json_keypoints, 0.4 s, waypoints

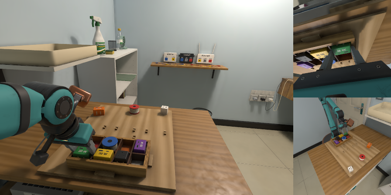R 423 -35 65, 44 -1 -90, 2 100 0, 54. Camera 58 -268 402, 92 9 -37, 11 -99 3
{"arm": {"points": [369.9, -33.6, 172.6, 421.8, -71.9, 64.9, 423.5, 1.6, 64.7]}}

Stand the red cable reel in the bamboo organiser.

{"arm": {"points": [369.3, -33.0, 178.2, 421.0, -78.9, 70.6, 423.1, 9.7, 70.3]}}
